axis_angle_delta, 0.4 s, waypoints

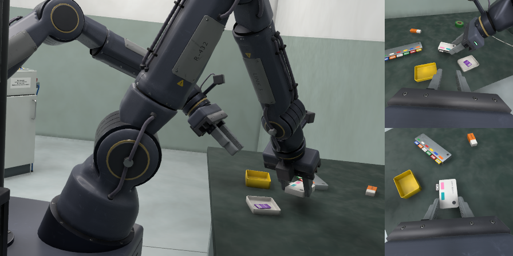R 345 -531 43, 55 -27 -79, -44 -90 0, 45. L 402 -382 102, -21 -77 -61, -96 27 -1, 33. Camera -720 -394 365, 97 10 -20, 13 -99 11

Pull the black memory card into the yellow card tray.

right position: -2.1 4.3 2.8; rotation: 0.01 0.01 1.00 8.1; gripper: 3.7
left position: -1.9 -5.6 -1.7; rotation: 0.73 0.04 -0.68 1.5
